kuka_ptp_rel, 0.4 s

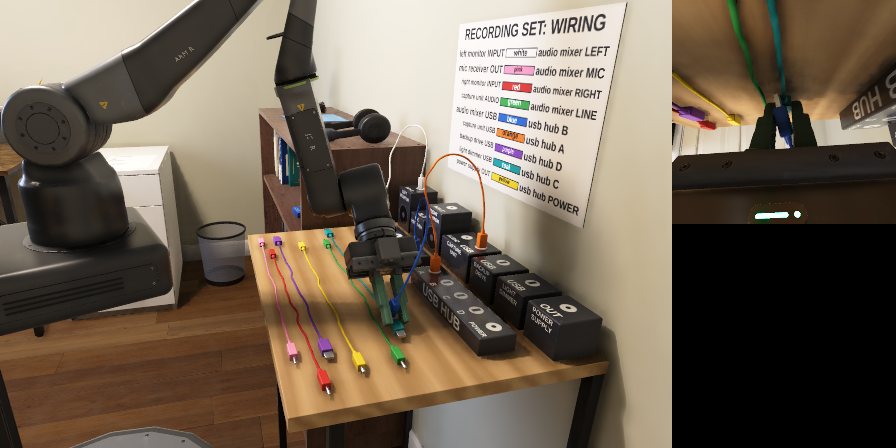R joints 26 65 100 -83 45 -21, 434 -368 783, -22 -67 -71, 95 -31 0, 16. Torso joints 478. Base. Camera 19 -835 1153, 52 79 -34, 84 -55 0

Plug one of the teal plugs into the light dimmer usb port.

PTP_REL {A1 2.31, A2 -10.21, A3 -0.76, A4 19.16, A5 -5.77, A6 -23.04}
GRIP(0.0)
